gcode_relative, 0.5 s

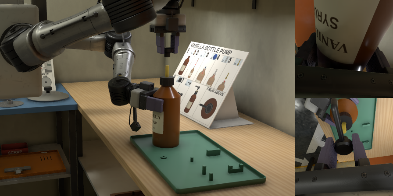R 442 -268 299, 0 -1 -100, 100 -4 0, 31. L 443 -268 137, 62 -78 -9, 78 63 0, 84. Base. Camera -35 -1460 443, 32 92 -22, 94 -33 1

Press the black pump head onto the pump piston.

T1 G91 G1 X-0.3 Y0.3 Z-8.4 A0.5 B-0.2 C0.5 S0.0
T2 G91 G1 X0.0 Y0.0 Z0.0 A0.0 B0.0 C0.0 S75.0
